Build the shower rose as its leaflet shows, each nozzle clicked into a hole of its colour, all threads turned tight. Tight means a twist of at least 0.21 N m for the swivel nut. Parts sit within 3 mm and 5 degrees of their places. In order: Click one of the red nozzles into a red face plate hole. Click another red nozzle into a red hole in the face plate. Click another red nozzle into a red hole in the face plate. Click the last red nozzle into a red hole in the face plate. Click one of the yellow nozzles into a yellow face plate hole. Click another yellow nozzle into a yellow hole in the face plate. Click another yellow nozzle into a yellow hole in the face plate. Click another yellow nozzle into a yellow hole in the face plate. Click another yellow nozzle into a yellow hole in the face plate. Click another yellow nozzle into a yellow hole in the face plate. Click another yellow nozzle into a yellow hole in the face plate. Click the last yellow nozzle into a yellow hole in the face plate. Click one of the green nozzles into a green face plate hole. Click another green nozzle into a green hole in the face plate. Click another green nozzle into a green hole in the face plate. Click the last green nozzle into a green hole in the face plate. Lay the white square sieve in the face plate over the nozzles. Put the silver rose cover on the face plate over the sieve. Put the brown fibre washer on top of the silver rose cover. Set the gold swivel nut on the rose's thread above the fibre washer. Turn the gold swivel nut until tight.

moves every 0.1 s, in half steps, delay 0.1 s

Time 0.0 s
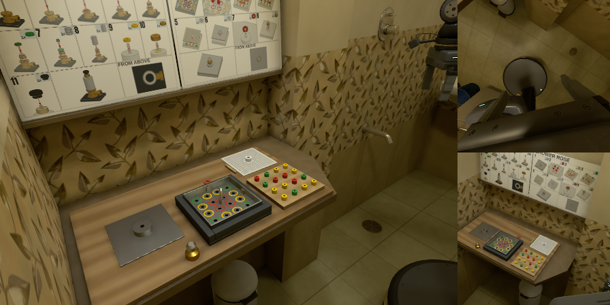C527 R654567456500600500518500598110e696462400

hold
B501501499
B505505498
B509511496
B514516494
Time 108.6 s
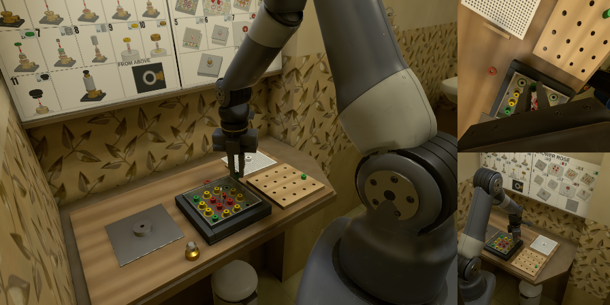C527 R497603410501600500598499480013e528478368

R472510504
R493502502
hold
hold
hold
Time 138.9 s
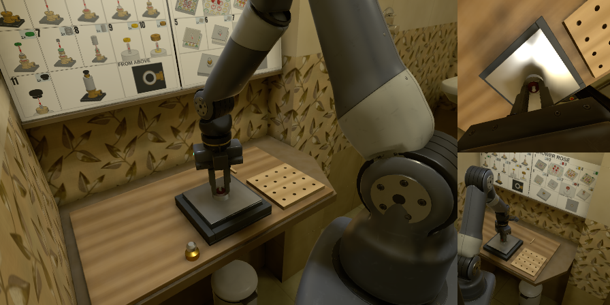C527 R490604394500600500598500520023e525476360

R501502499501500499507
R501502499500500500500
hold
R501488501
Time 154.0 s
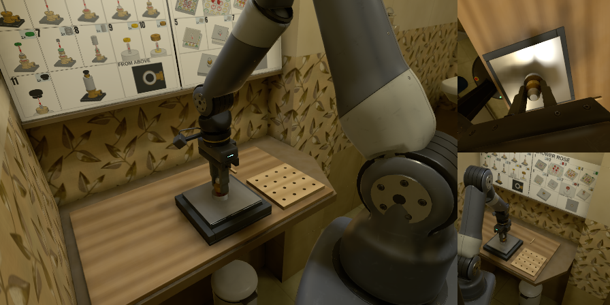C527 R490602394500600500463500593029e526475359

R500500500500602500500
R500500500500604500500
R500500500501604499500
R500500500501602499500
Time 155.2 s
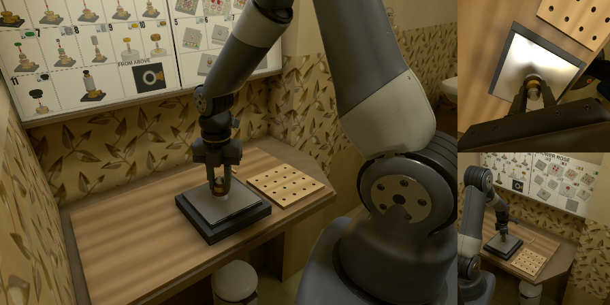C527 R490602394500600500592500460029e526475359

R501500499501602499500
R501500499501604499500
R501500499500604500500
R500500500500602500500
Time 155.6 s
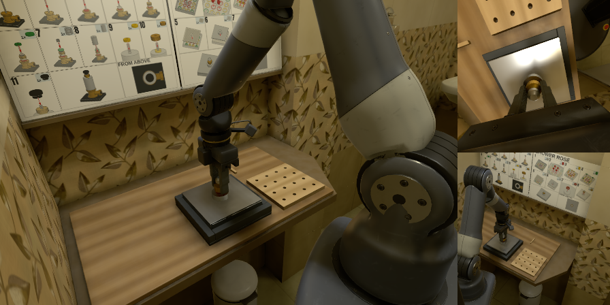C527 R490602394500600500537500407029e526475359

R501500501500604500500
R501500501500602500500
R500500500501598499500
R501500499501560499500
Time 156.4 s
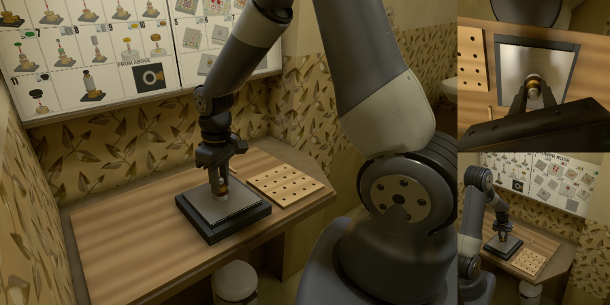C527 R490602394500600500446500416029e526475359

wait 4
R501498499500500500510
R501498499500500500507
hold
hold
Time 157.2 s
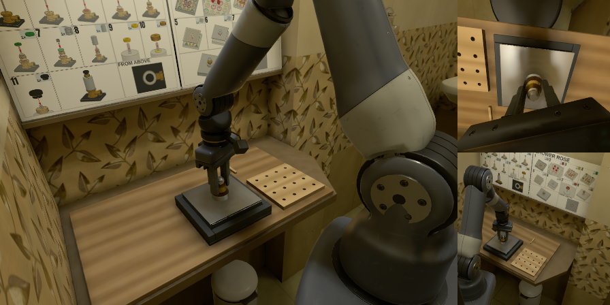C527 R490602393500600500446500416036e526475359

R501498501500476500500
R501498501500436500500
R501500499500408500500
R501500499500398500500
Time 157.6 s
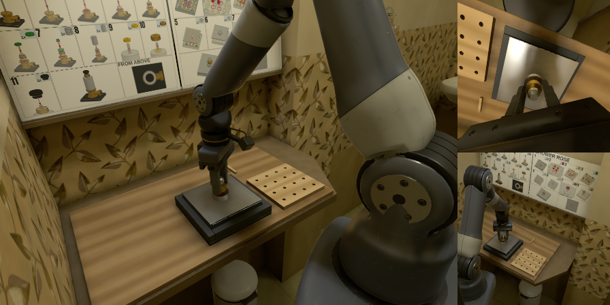C527 R490602394500600500484500401036e526475359

R501500499499396501500
R501500501499394501500
R501498501500396500500
R500498500500398500500
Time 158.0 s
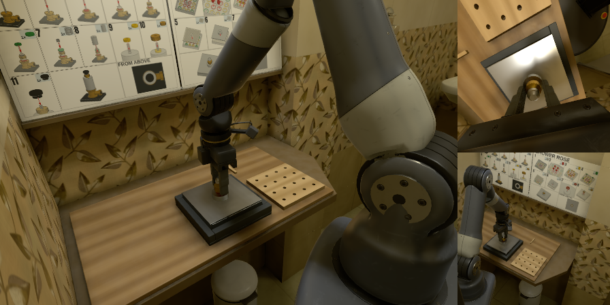C527 R490602394500600500559500419036e526475359

R501500499499396501500
R503500500499396501500
R503498500500398500500
R500498500500398500500
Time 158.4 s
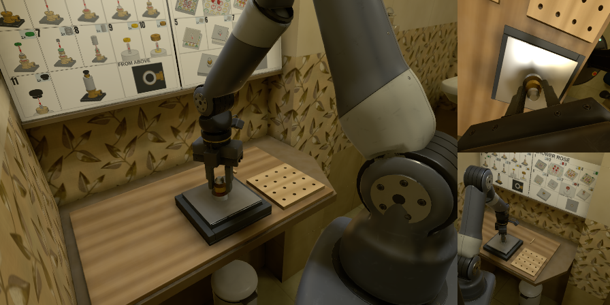C527 R490601394500600500599500485036e526475359

R500500500500398500500
R500500500500396500500
R501500499500396500500
R501500499499398501500
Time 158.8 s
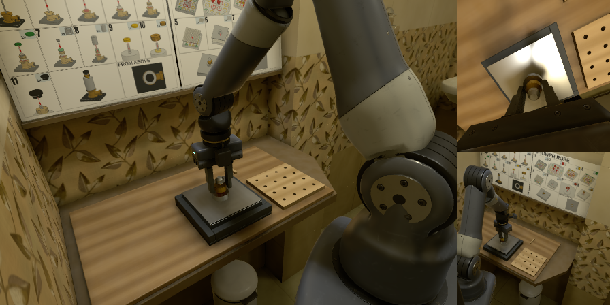C527 R490602394500600500581500559036e526475359

R503498500499398501500
R501498501500396500500
R500498500500396500500
R501500499500396500500
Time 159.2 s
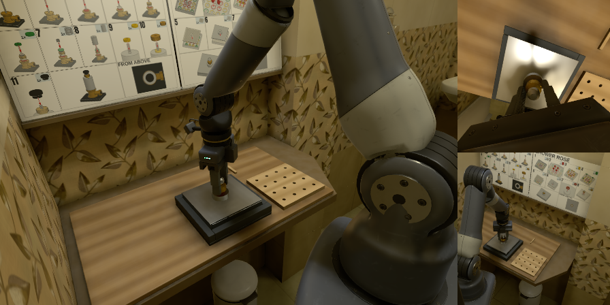C527 R490601394500600500515500599036e526475359

R503500500500398500500
R500500500500396500500
R500500500500396500500
R501498499500396500500
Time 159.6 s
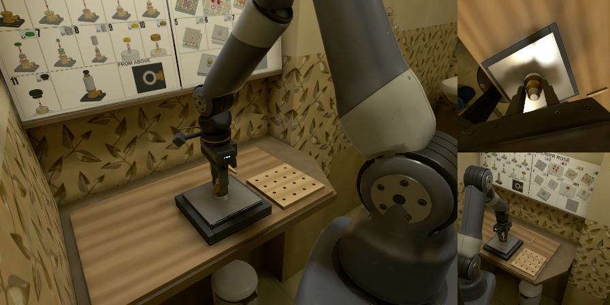C527 R490602394500600500441500581036e526475359

R503498500500398500500
R501500501499396501500
R501500501499396501500
R501498499500396500500
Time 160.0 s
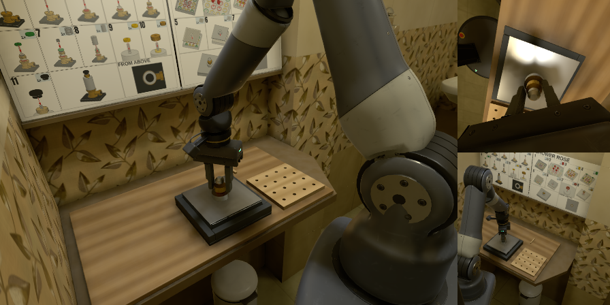C527 R490602394500600500401500516036e526475359

R501498499500396500496
R500500500500396500500
R501500501500420500500
R501498499500460500500
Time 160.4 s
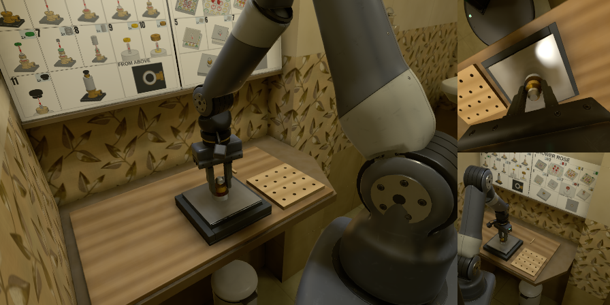C527 R490602394500600500415500447032e526475359

R501498499
hold
R501500501500502500468
hold
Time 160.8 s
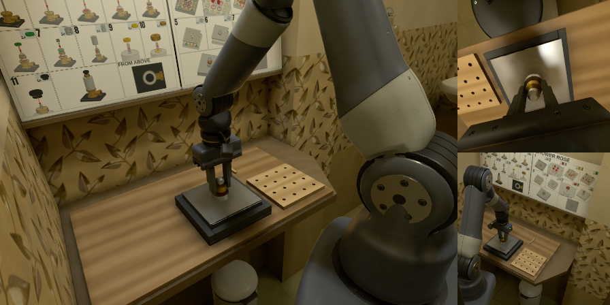C527 R490602394500600500418500443030e526475359

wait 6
R501500501
hold
hold
R501502501500544500500
R501502501500586500500
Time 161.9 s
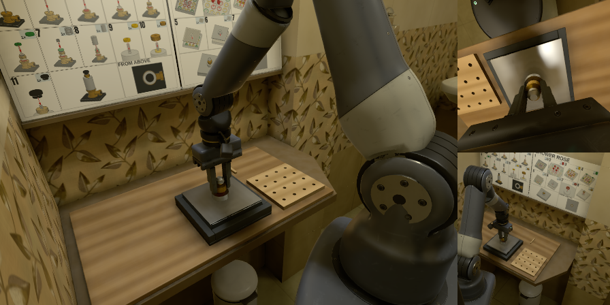C527 R490602394500600500415500447029e526475359

R501502501500602500500
R501502501500604500500
R501502501500604500500
R501502501501604499500
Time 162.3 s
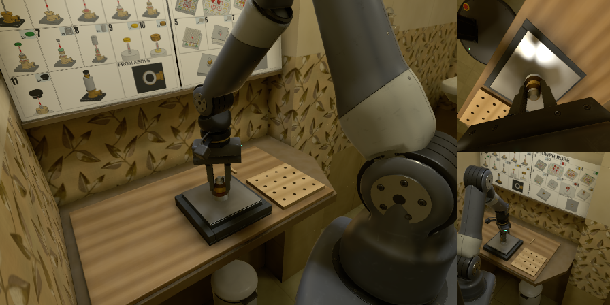C527 R490602394500600499402500520029e526475359

R501502501501604499500
R501502501501604499500
R501502501501604499500
R504502501501606499500
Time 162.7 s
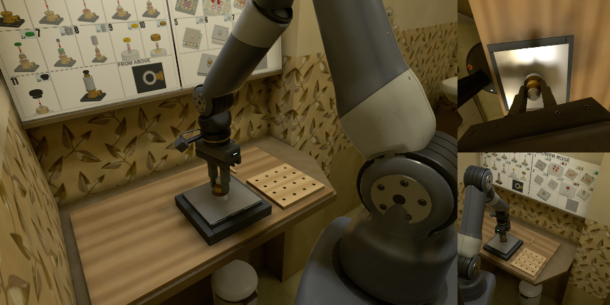C527 R489602394500600500444500583029e526475359

R503502500500606500500
R503502500500606500500
R503502500501606499500
R503500500501604499500
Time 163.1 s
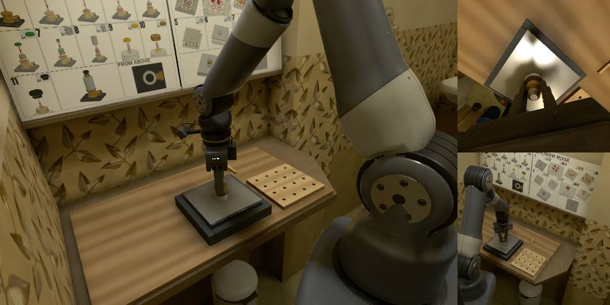C527 R490602394500600500520500598029e526475359

R503500500501606499500
R503500500501604499500
R503502500501604499500
R503502500501604499500
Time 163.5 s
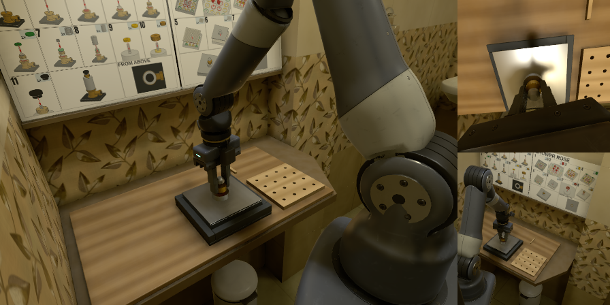C527 R490602394500600500584500555029e526475359

R501502499501604499500
R501502499501604499500
R501502499501606499500
R501502499501604499500
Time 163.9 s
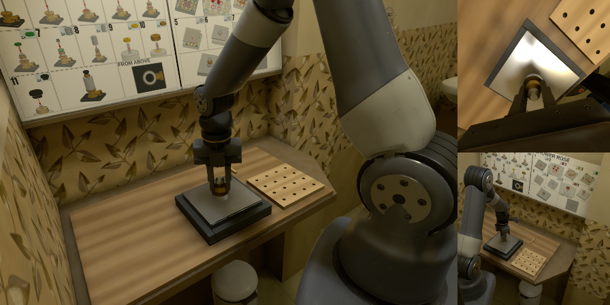C527 R490602394499600500598501479029e526475359

R501500499500602497500
R501500499499602499500
R501500499500604500500
R500500500500604500500
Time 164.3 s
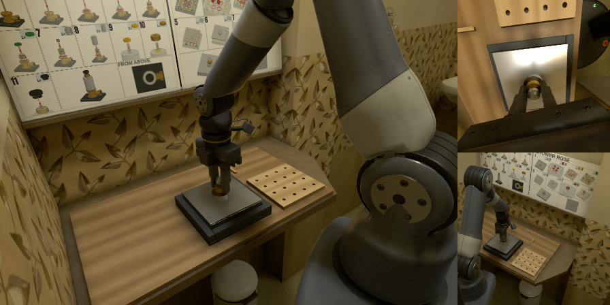C527 R490602394500600500555500417029e526475359

R500500500500604500500
R500500500500602500500
R500500500500604500500
R500500500500596500500
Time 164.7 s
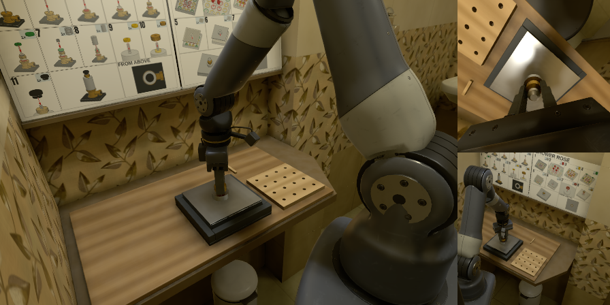C527 R490602394500600500479500402029e526475359

R500500500500560500500
R500500500499522499500
hold
R500500500500500500500
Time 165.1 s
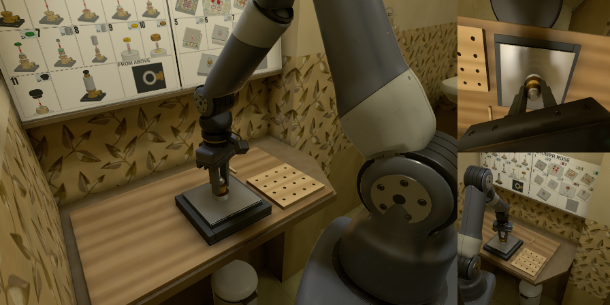C527 R490602394500600500445500416029e526475359

hold
R500500500500500500510
R500500500500500500507
hold
hold
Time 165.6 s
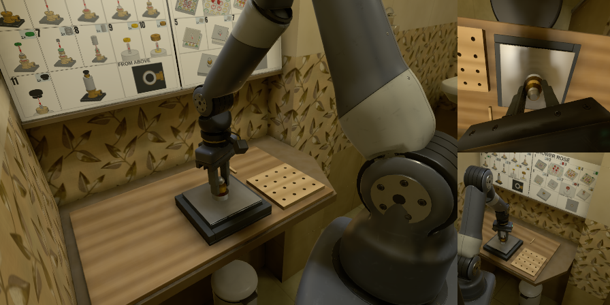C527 R490602394500600499445500416036e526475359

R501500501500492500500
R501500501500456500500
R501500499500418500500
R501500499499400501500
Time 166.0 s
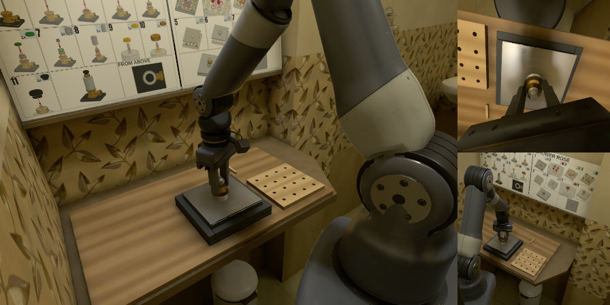C527 R490602394500600500466500406036e525475359

R503498500499398501500
R501498501499396501500
R500500500500396500500
R501500499500396500500
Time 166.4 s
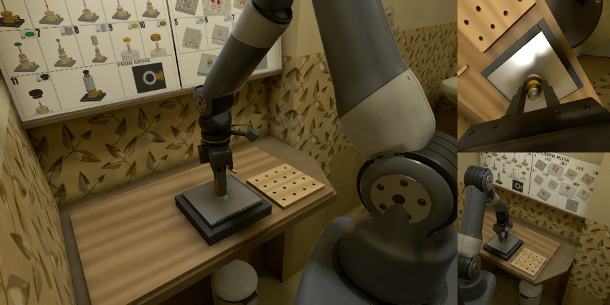C527 R490602394500600499542499409036e525475359

R501500499499396501500
R501498501499398501500
R501498501500396500500
R501498499500396500500
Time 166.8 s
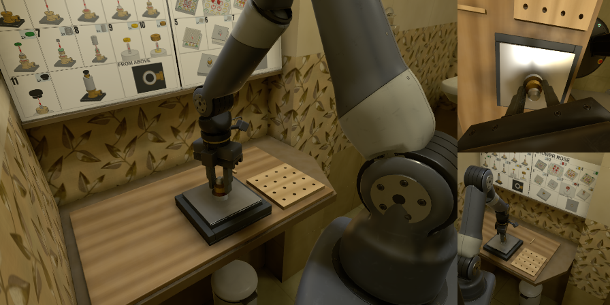C527 R490602394500600500594500465036e526475359

R501500499499396501500
R501500499499396501500
R500500500500396500500
R500498500500396500500
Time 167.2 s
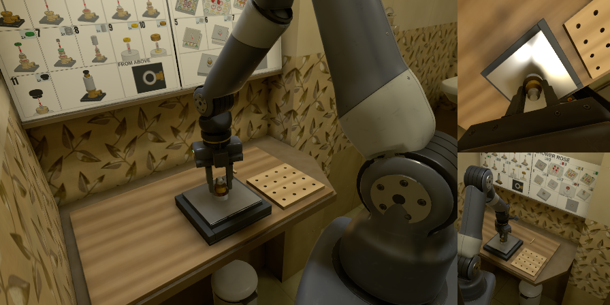C527 R490602394500600500591500542036e525475359

R503500500500398500500
R503500500499398501500
R500500500499396501500
R500498500500396500500
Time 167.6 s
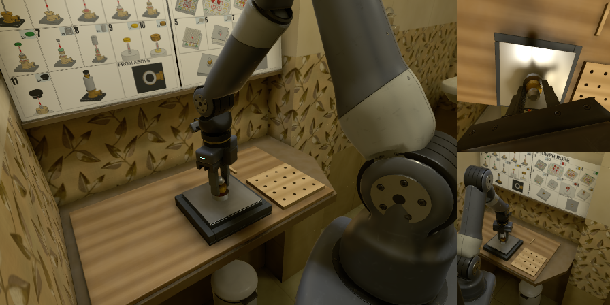C527 R490602394500600500534500594036e526475359

R501498499500396500500
R501498499500396500500
R501500501500398500500
R501500501500396500500
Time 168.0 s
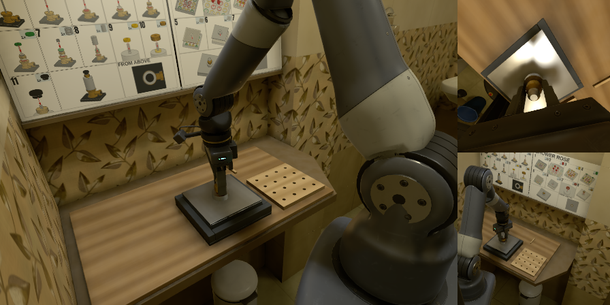C527 R490602394500600500458500591036e525475359

R503500500500396500500
R501498499499398501500
R500498500499398501500
R500500500500396500500
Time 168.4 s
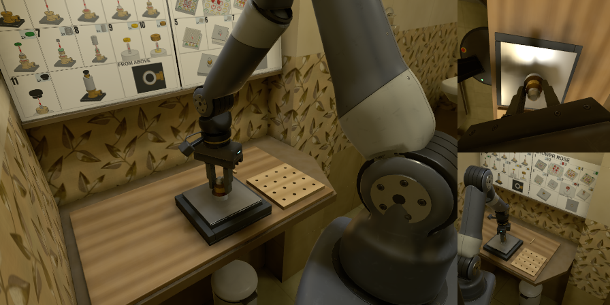C527 R490602394500600500406500534036e526475359

R501500499500398500497
R501498499500398500500
R503498500499404501500
R501500501499440501500
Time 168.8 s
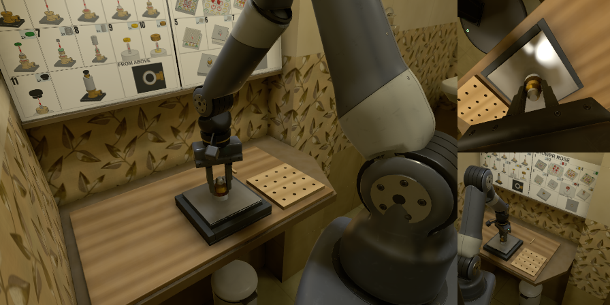C527 R490602394500600500409500459033e526475359

R501500501500480500500
hold
R501498499500500500467
hold
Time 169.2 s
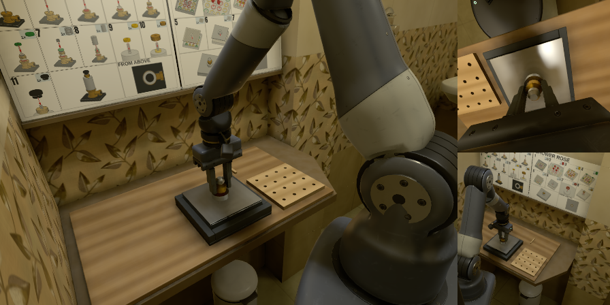C527 R490602394500600500418500443033e526475359

hold
R500500500
hold
hold
R500500500500544500500
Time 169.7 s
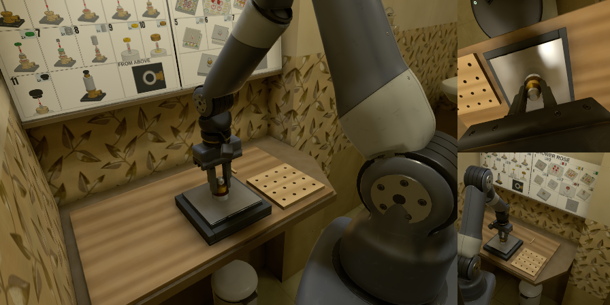C527 R490602394500600500418500443029e526475359

R500500500500588500500
R500500500500602500500
R500500500501602499500
R500500500501604499500
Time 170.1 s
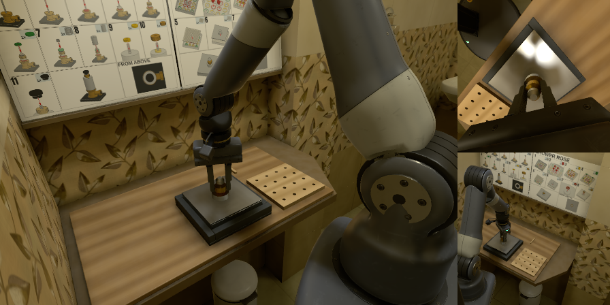C527 R490602394500600499401500511029e526475359

R500500500501604499500
R500500500501604499500
R500500500501604499500
R500500500500604500500
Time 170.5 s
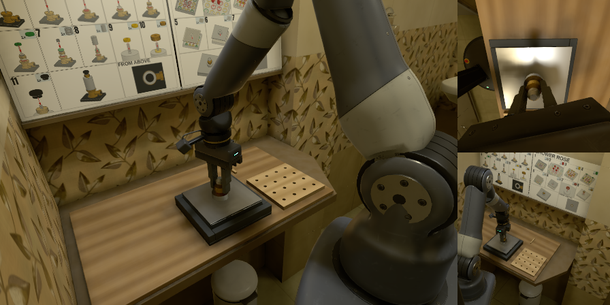C527 R490602394500600500438500579029e526475359

R500500500500602500500
R500500500500604500500
R500500500500604500500
R500500500501604499500
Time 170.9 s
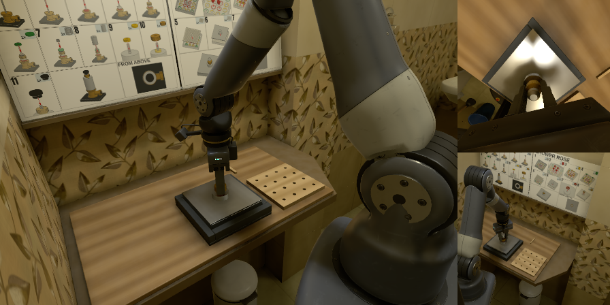C527 R490602394500600500511500599029e526475359

R500500500501604499500
R500500500501604499500
R501500499501604499500
R501500499501604499500
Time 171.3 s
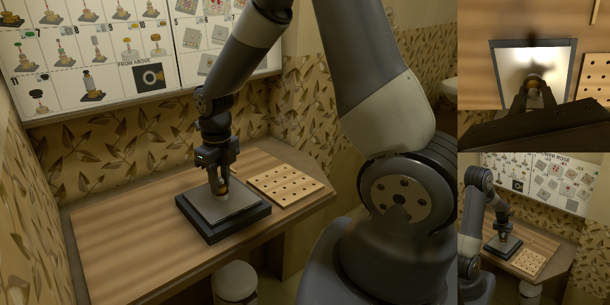C527 R490602394500600500578500562029e525475359

R500500500501604499500
R500500500501604499500
R501500501501602499500
R500500500501602499500
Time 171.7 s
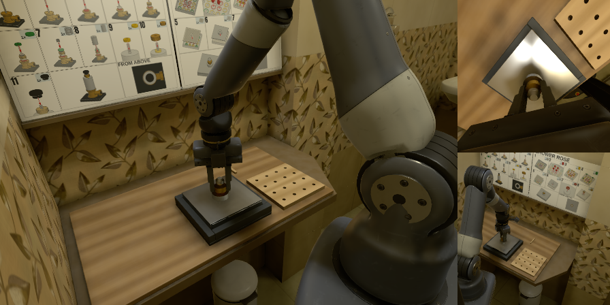C527 R490602394500600500599500489029e526475359

R500500500501604499500
R500500500501604499500
R500500500501604499500
R500500500500602500500
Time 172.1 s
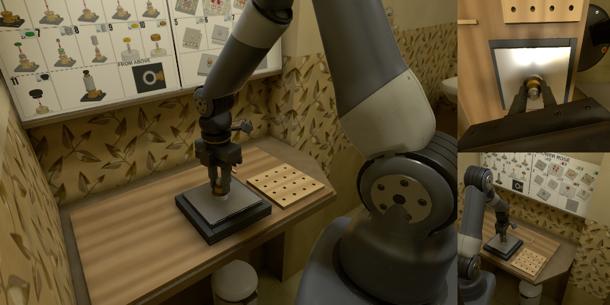C527 R490602394500600500562500422029e525475359

R500500500500604500500
R500500500500604500500
R500500500500606500500
R500500500500604500500
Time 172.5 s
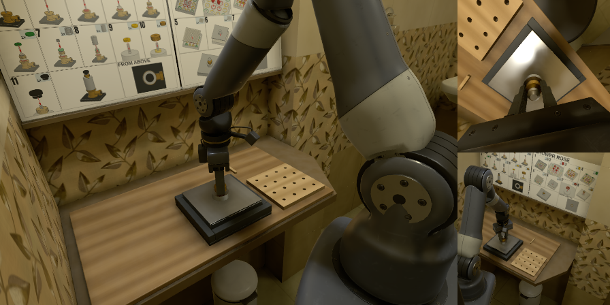C527 R490602394500600500488500401029e525475359

R500500500501596499500
R500500500501560499500
R500500500500520500500
hold
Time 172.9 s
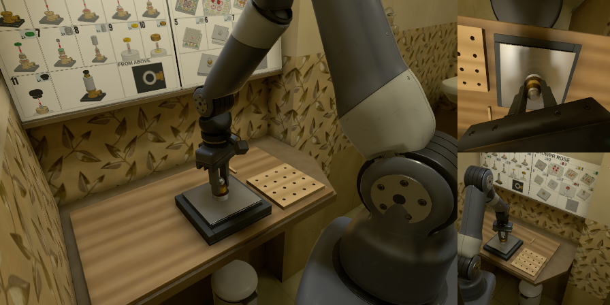C527 R490602394500600500445500417029e525475359

hold
R501500501500500500510
R501500501500500500507
R501500499
